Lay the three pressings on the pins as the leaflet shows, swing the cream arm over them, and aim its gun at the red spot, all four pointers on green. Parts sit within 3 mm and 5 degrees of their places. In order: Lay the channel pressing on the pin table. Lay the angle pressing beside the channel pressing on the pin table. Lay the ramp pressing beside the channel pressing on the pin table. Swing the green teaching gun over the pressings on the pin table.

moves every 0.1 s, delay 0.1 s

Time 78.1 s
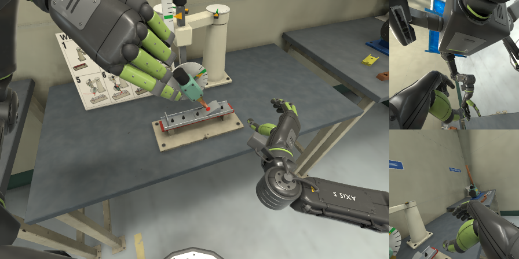C550 R547591342476540589578454542064t515507625i521586626m504587625r488587622l473589609e612589268 L490539306553579530443507582035t515488624i515419625m506457574r490460566l478461560e407558312 E510550

hold
R501500499
hold
hold
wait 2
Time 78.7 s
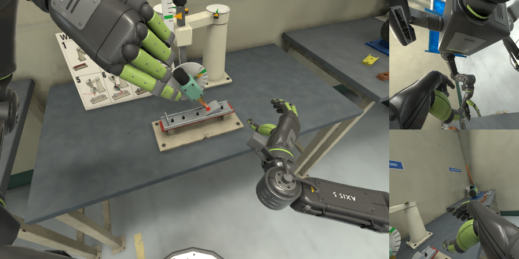C550 R548591342476540589578454542064t515507625i521586626m504587625r488587622l473589609e612589268 L490539306553579530444507582035t515488624i515419625m506457574r490460566l478461560e407558312 E510550

hold
hold
hold
hold
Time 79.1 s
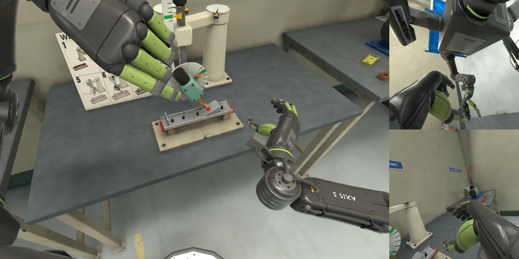C550 R548591342476540589578454542064t515507625i521586626m504587625r488587622l473589609e612589268 L490539306553579530444507582035t515488624i515419625m506457574r490460566l478461560e407558312 E510550

hold
hold
hold
hold
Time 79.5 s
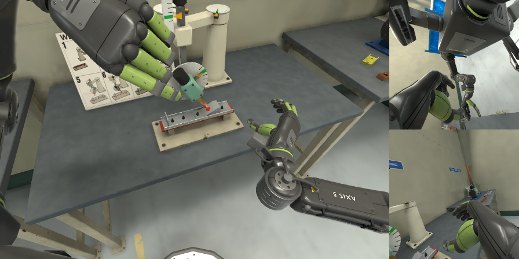C550 R548591342476540589578454542064t515507625i521586626m504587625r488587622l473589609e612589268 L490539306553579530444507582035t515488624i515419625m506457574r490460566l478461560e407558312 E510550

done
